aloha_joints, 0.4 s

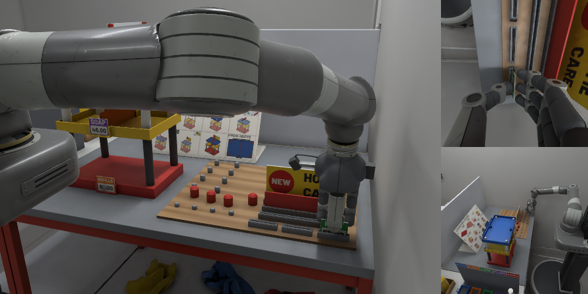R joints 103 84 73 89 -100 74 -37, 419 -523 58, 19 0 -98, 98 -1 19, 5, tips 0 -16 176, 30 13 178, 0 13 178, -30 13 178. Torso joints 822. Base. Camera -369 -525 491, 90 30 -33, 31 -95 -1
[1.793, 1.463, 1.276, 1.556, -1.751, 1.287, -0.637, 0.03, 0.000, -0.016, 0.176, 0.030, 0.013, 0.178, 0.000, 0.013, 0.178, -0.030, 0.013, 0.178, 0.822, 0.000, 0.000, 0.000]

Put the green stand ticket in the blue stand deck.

[1.795, 1.448, 1.282, 1.561, -1.740, 1.295, -0.641, 0.00, 0.000, -0.012, 0.175, 0.030, 0.008, 0.178, 0.000, 0.008, 0.178, -0.030, 0.009, 0.177, 0.822, 0.000, 0.000, 0.000]
